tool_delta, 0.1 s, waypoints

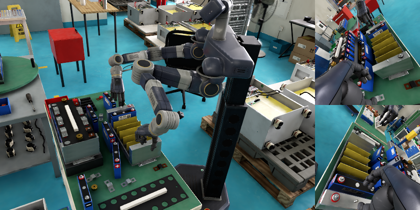R -168 799 1226, 0 100 -2, 21 -2 -98, 38, tips 15 19 125, 24 72 126, 7 72 126, -10 40 66, -22 39 59. L 0 744 814, 0 100 0, 67 0 -74, 40, tips 15 -19 124, 24 -74 126, 6 -74 125, -10 -40 66, -21 -39 59. Base. Camera 962, 3 55 83, 100 -6 0

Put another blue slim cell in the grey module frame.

R471430501500499565498t500502500i500500500m500500500l500500500 L500500500500500499501t500500500i500500499m500500501r500500500l500500500 B499501500
